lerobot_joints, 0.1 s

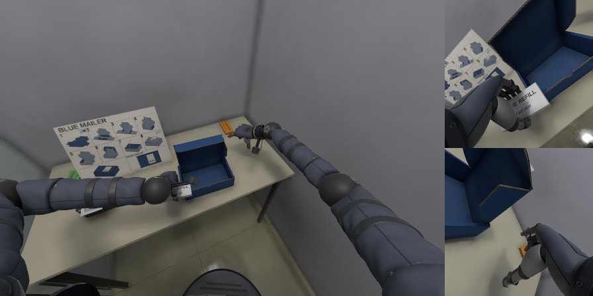R joints 57 14 -57 47 84 -38 -61, 728 -50 122, 34 11 -93, 41 88 25, 72, tips 15 -12 123, 15 106 124, 6 44 74, -10 40 66, -21 39 60. L joints 60 54 -95 128 21 -84 101, 436 207 121, 0 0 -100, -96 -29 0, 54, tips 16 -8 125, 21 -77 125, 4 -77 125, -12 -77 121, -28 -90 109. Torso joints 772. Base. Camera 130 5 703, 69 4 -73, 5 -100 0
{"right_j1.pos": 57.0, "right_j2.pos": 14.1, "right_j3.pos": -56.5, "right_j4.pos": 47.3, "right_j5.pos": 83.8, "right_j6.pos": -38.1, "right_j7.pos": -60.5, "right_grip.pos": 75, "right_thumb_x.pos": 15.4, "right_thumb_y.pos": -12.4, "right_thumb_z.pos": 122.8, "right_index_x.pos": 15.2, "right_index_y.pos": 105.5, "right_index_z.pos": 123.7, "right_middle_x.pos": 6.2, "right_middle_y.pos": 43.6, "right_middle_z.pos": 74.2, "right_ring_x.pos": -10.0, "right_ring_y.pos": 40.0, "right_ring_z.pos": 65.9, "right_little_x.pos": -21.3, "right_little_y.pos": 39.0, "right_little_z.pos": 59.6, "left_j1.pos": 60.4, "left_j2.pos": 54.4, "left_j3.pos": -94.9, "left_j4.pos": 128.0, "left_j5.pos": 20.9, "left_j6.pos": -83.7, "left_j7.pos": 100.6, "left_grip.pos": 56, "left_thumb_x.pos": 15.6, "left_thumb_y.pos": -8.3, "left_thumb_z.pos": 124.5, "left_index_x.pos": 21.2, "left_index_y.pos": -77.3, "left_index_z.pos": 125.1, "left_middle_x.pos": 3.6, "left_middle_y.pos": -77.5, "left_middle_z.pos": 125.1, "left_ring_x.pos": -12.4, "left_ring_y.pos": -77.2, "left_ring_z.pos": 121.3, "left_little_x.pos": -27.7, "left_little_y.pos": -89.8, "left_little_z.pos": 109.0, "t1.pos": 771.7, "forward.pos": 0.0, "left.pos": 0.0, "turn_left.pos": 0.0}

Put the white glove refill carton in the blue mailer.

{"right_j1.pos": 57.0, "right_j2.pos": 14.1, "right_j3.pos": -56.5, "right_j4.pos": 47.4, "right_j5.pos": 83.8, "right_j6.pos": -38.1, "right_j7.pos": -60.5, "right_grip.pos": 75, "right_thumb_x.pos": 15.5, "right_thumb_y.pos": -11.6, "right_thumb_z.pos": 122.9, "right_index_x.pos": 15.2, "right_index_y.pos": 105.6, "right_index_z.pos": 124.0, "right_middle_x.pos": 6.3, "right_middle_y.pos": 43.4, "right_middle_z.pos": 74.8, "right_ring_x.pos": -10.3, "right_ring_y.pos": 40.2, "right_ring_z.pos": 65.6, "right_little_x.pos": -21.2, "right_little_y.pos": 38.7, "right_little_z.pos": 59.3, "left_j1.pos": 61.7, "left_j2.pos": 44.4, "left_j3.pos": -93.6, "left_j4.pos": 122.2, "left_j5.pos": 23.4, "left_j6.pos": -87.5, "left_j7.pos": 100.8, "left_grip.pos": 41, "left_thumb_x.pos": 15.4, "left_thumb_y.pos": -20.4, "left_thumb_z.pos": 123.8, "left_index_x.pos": 21.1, "left_index_y.pos": -71.6, "left_index_z.pos": 124.3, "left_middle_x.pos": 3.7, "left_middle_y.pos": -74.6, "left_middle_z.pos": 124.9, "left_ring_x.pos": -12.2, "left_ring_y.pos": -75.8, "left_ring_z.pos": 121.6, "left_little_x.pos": -27.6, "left_little_y.pos": -90.2, "left_little_z.pos": 109.0, "t1.pos": 771.7, "forward.pos": 0.0, "left.pos": 0.0, "turn_left.pos": 0.0}
